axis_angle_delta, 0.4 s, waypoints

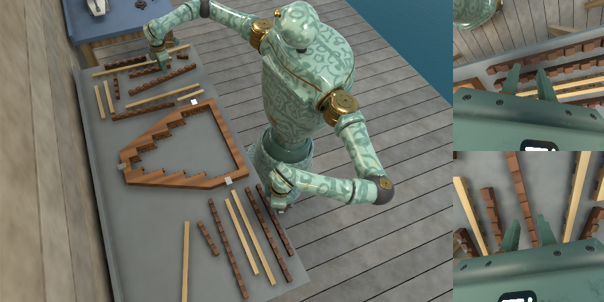R 488 -460 80, 0 0 -100, -2 100 0, 32. L 439 360 88, -1 -1 -100, 63 78 -1, 30. Base. Camera 795 593 1080, -28 -43 -86, -85 53 1

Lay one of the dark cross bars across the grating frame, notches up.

right position: 0.9 -0.5 -2.2; rotation: -0.38 -0.92 -0.01 0.2
left position: 0.8 3.2 -1.4; rotation: 0.13 -0.17 -0.98 3.5
base: 0.0 0.0 0.0
